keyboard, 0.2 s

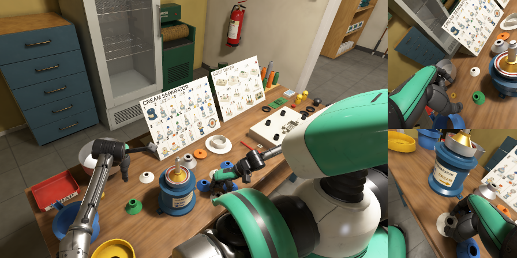R 149 828 578, -9 96 -25, -95 0 32, 16, tips 15 24 124, 15 67 125, 6 44 67, -10 41 59, -21 40 54. L -189 606 505, 0 100 0, 23 0 -97, 36, tips 15 -11 125, 15 -82 125, 6 -43 74, -10 -40 66, -22 -39 60. Camera 1586, 4 64 77, 100 -6 0

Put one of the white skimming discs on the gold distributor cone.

R> r3 x15 thumb -1 -2 0 index 0 1 0
